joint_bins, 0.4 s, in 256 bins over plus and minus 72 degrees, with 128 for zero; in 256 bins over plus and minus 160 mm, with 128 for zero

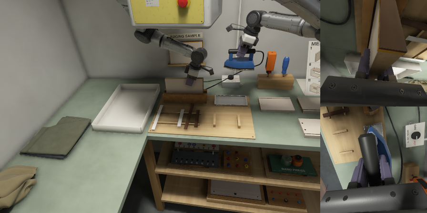R joints 20 55 -53 126 61 -75 -45, 313 -200 298, -7 34 -94, 98 21 0, 25. L joints 40 15 -104 94 42 -92 15, 258 60 126, -7 34 -94, -98 -21 0, 18. Torso joints 668. Base. Camera -798 -334 778, 70 41 -58, 42 -90 -13

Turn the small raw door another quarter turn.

128 128 128 128 128 128 128 0 128 128 128 128 128 129 128 89 128 128 128 128
